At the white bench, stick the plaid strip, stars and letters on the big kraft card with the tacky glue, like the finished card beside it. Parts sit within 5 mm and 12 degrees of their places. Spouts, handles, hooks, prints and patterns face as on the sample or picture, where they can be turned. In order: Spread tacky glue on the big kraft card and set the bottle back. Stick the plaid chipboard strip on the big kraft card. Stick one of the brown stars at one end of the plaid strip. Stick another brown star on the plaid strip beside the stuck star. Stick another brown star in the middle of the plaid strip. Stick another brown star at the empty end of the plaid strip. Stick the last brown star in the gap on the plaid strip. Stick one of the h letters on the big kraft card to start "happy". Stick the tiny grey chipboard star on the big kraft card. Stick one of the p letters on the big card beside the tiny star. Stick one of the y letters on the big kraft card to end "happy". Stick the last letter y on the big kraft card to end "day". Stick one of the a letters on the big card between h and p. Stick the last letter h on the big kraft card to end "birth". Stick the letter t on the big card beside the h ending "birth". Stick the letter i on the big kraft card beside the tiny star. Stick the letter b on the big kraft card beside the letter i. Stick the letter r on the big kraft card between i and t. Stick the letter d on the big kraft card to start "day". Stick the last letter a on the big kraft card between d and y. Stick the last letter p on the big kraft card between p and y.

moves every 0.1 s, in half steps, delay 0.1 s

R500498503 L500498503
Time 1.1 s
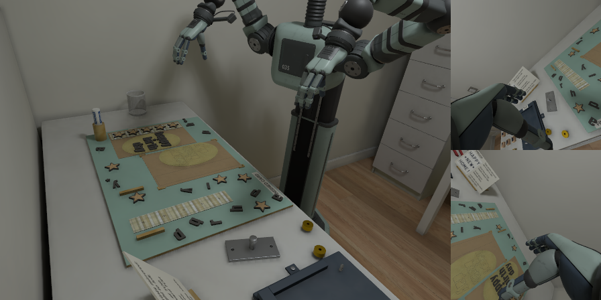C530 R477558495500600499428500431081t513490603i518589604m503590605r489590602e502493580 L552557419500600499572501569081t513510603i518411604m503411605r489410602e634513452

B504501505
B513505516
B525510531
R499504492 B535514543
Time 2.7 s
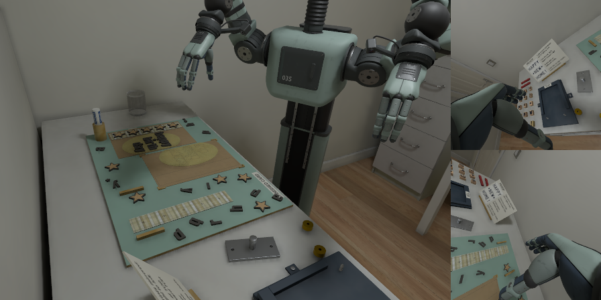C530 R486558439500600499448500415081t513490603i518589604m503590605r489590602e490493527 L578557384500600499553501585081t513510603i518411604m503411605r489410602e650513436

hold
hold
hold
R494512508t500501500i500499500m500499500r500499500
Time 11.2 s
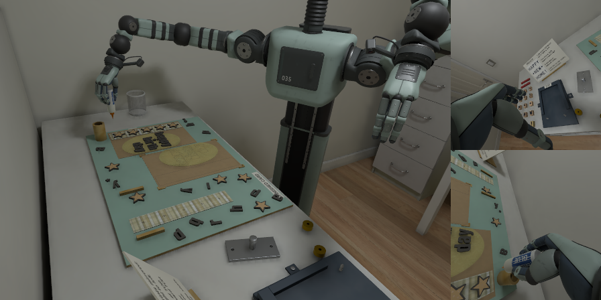C530 R404602510500600499463499407021t513523604i517557605m503557605r490551602e461557576 L578557384500600499553501585081t513510603i518411604m503411605r489410602e650513436

R584516496500464500500e512548517
R587516498500462500500e514536518
R585514494500460500500t501511497i500493498e514518518
R585516494501460498500i500492498e513514515
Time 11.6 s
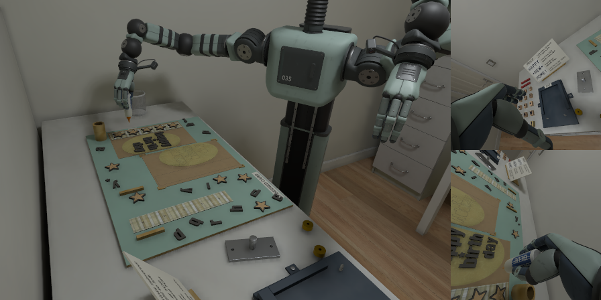C530 R419605510499600499486499401021t513523604i517557605m503557605r490551602e463565579 L578557384500600499553501585081t513510603i518411604m503411605r489410602e650513436

R585514494498462499500t501513496m501495498e509510514
R585516494498462499500t500508498i500494499m501496499e511500518
R584518496501462498500e511496516
R584516496500460500500e508490513
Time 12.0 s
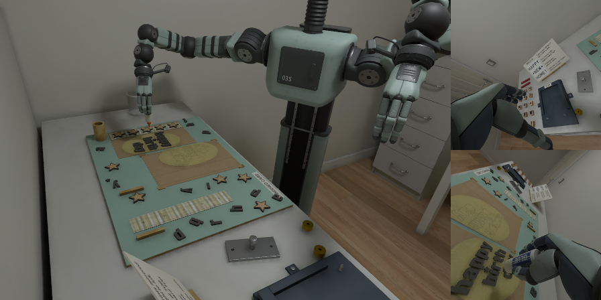C530 R440610508500600499519500402021t513523604i518556606m504557605r490551602e466567584 L578557384500600499553501585081t513510603i518411604m503411605r489410602e650513436

R585516497498460499500e506488512
R586516495500462497500e502488507
R584516496498462499500e499494502
R582516497500462500500e495500494
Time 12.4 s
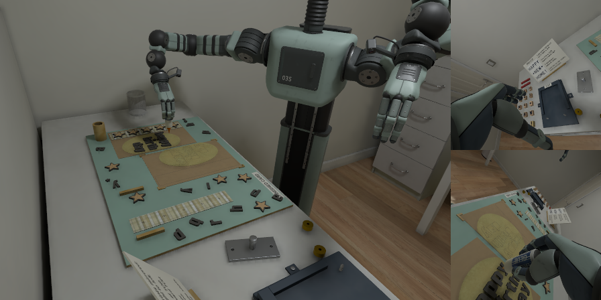C530 R456613507500600499543499410021t513523604i518556606m504557605r490551602e467566586 L578557384500600499553501585081t513510603i518411604m503411605r489410602e650513436

R581516496500462500500e494498491
R579514495500464500500t501510498i499494498e491490488
R571514499500468500500e488484489
R560510498498472499500e487482488
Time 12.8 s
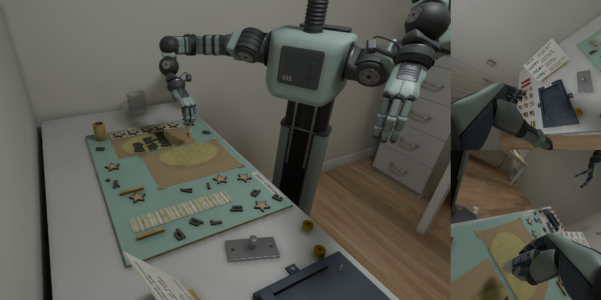C530 R475617506500600499570500428021t513523604i518556605m504557605r490551602e466564584 L578557384500600499553501585081t513510603i518411604m503411605r489410602e650513436

R544508498500480497500e488486486
R530504500500486500500
R517502501500492500500
hold
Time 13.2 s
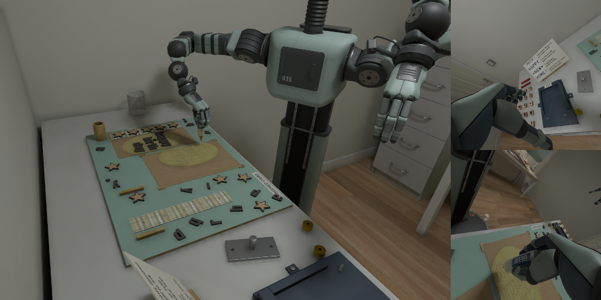C530 R484619506500600499579500439021t513523605i517556605m504557605r490551602e464562582 L578557384500600499553501585081t513510603i518411604m503411605r489410602e650513436

hold
hold
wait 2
R499500502
hold
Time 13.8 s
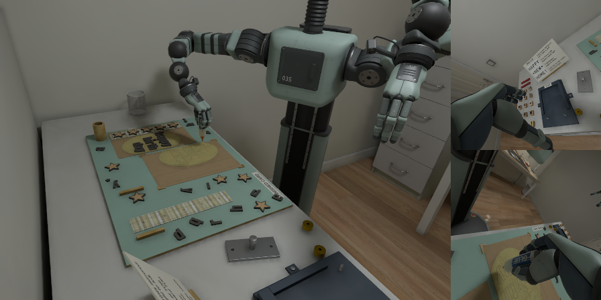C530 R484619506501600499579499439021t513523605i517556605m504557605r490551602e464562582 L578557384500600499553501585081t513510603i518411604m503411605r489410602e650513436

hold
hold
R499508502499500502500
R498518503
R499518502
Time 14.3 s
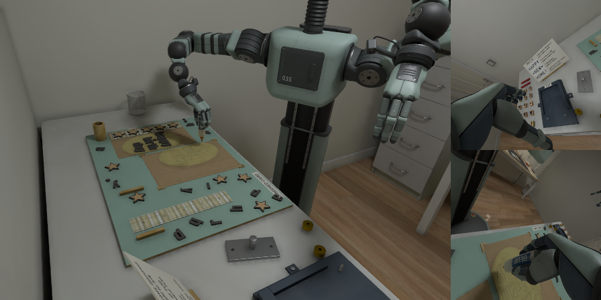C530 R483621506500600499579499439021t513523605i517556605m504557605r490551602e464562582 L578557384500600499553501585081t513510603i518411604m503411605r489410602e650513436

R502512501
R502506501
hold
Rt502510497
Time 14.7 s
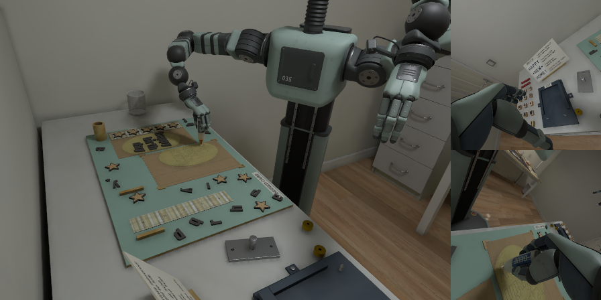C530 R483623506500600499579499439021t513523605i517556605m504557605r490551602e464562582 L578557384500600499553501585081t513510603i518411604m503411605r489410602e650513436

Rt502512497i500493498m500496499
Rt502513496i500492498
R500492500
R501484496502496501500
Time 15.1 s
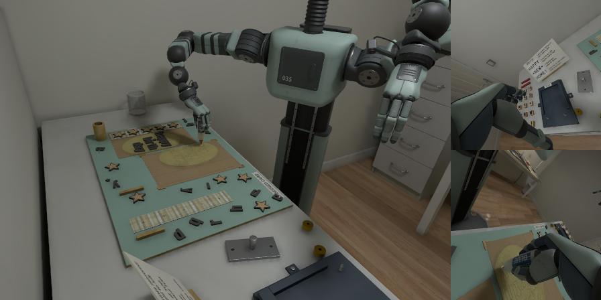C530 R483623506500600499579499439020t513523604i518556605m503557605r490551602e464562582 L578557384500600499553501585081t513510603i518411604m503411605r489410602e650513436

R505484481502482501500t500510497i499493498
R509490469500472500500t500508498i499494498
R508502473500478500500
R505508486500488500500m500497499
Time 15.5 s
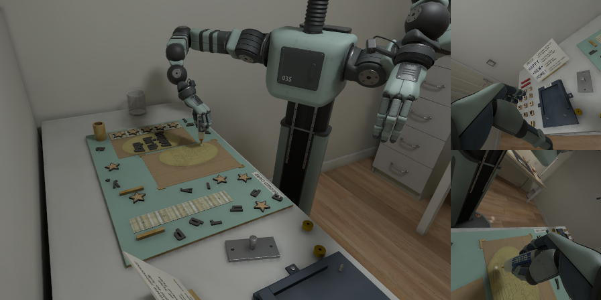C530 R484621501500600499587500451021t513523604i518556605m503557606r490551602e459554572 L578557384500600499553501585081t513510603i518411604m503411605r489410602e650513436

R504508498
R503506502
R502496501
R504488495
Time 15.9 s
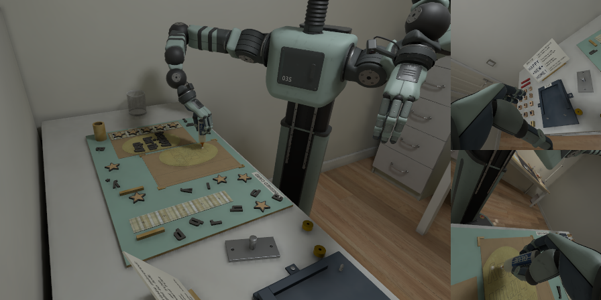C530 R484622500500600500589500454021t513523604i517556605m503557606r490551602e458553571 L578557384500600499553501585081t513510603i518411604m503411605r489410602e650513436

R512486481
R516492472
R513502477
R507508488
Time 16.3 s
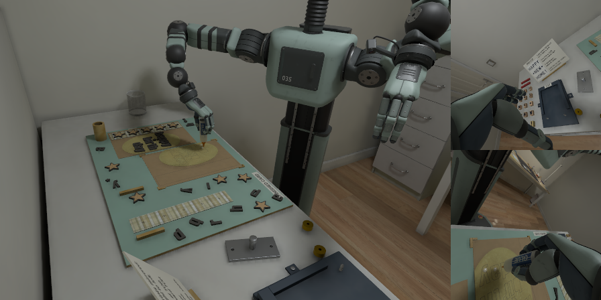C530 R486620495500600500589500454021t513523604i517556605m503557606r490551602e457550566 L578557384500600499553501585081t513510603i518411604m503411605r489410602e650513436

R504510498
R500506503
R498496499497502500500
R494488488498506499500
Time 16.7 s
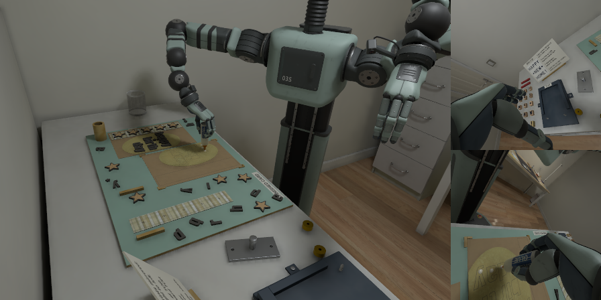C530 R487622494500600500589500454021t513523604i517556605m503557606r490551602e456550565 L578557384500600499553501585081t513510603i518411604m503411605r489410602e650513436

R479486459500518500500
R467492435500526500500
R473502447500522500500
R486508472500512500500
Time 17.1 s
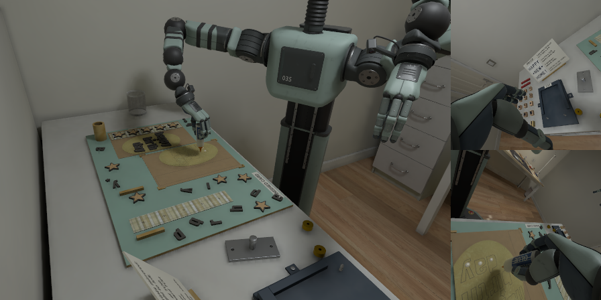C530 R482620486500600499582499443021t513523604i517556605m503557606r490551602e455547560 L578557384500600499553501585081t513510603i518411604m503411605r489410602e650513436

R496508492t499508498i500494499
R500506503
R501496506499500502500
R494488505
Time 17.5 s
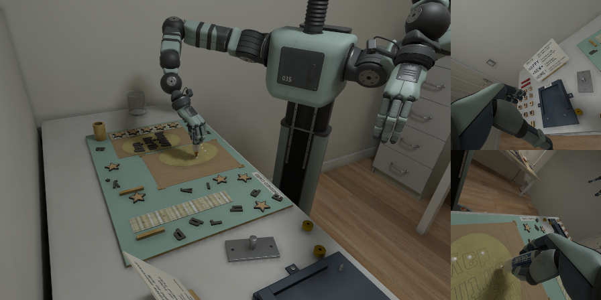C530 R480622482500600499579499439021t512523604i518556605m503557606r490551602e455547558 L578557384500600499553501585081t513510603i518411604m503411605r489410602e650513436

R475486506
R462490511
R470494510
R485498506
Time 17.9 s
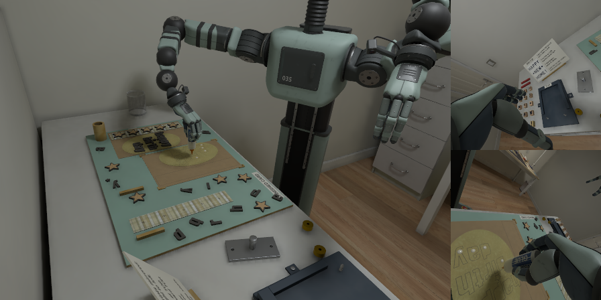C530 R474620484500600499579500439021t512523604i518556605m503557606r490551602e455546560 L578557384500600499553501585081t513510603i518411604m503411605r489410602e650513436

R495498504
hold
hold
hold
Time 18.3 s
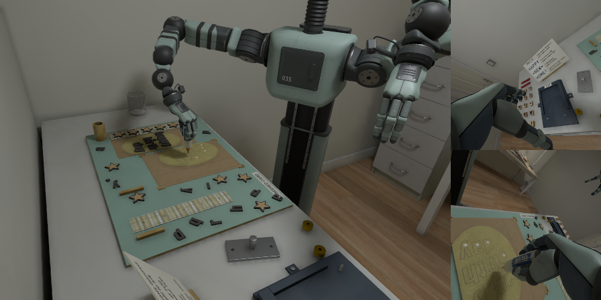C530 R473620484500600499579500439021t512523604i518556605m503557606r490551602e455546560 L578557384500600499553501585081t513510603i518411604m503411605r489410602e650513436

R497504500
R496510499
R496512499
R497508500
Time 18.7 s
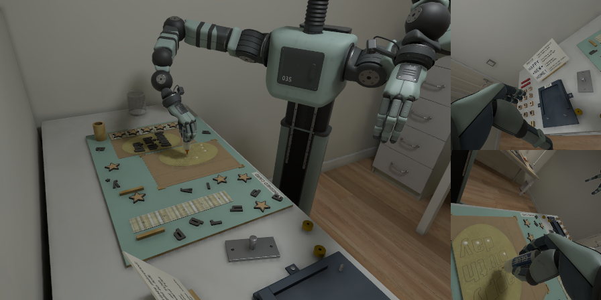C530 R472621484500600499579500439021t512523604i518556605m503557606r490551602e455546559 L578557384500600499553501585081t513510603i518411604m503411605r489410602e650513436

R500496503
R506488505t501508498m500496498
R522486511
R531492519
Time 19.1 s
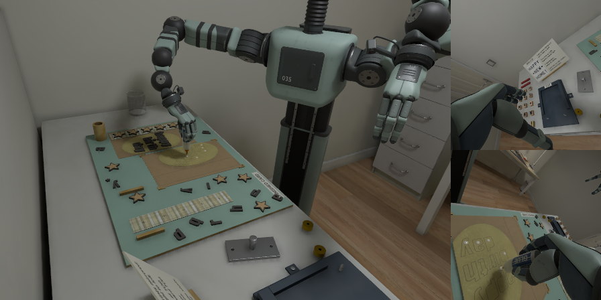C530 R473621484500600499579500439021t512523604i518556605m503556605r490551602e455547559 L578557384500600499553501585081t513510603i518411604m503411605r489410602e650513436

R525500514
R514508508
R505510504
R502506501
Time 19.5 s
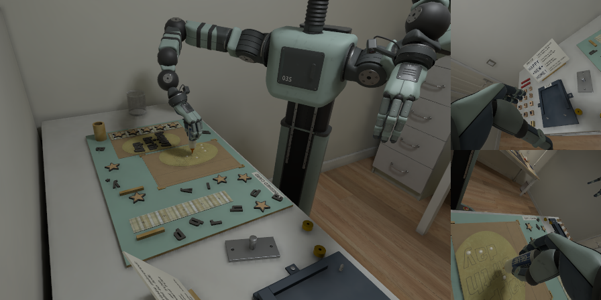C530 R477622487500600499579500439021t513523604i518556605m503556605r490551602e456548562 L578557384500600499553501585081t513510603i518411604m503411605r489410602e650513436

R502496501
R501488506
R496486512
R492492517
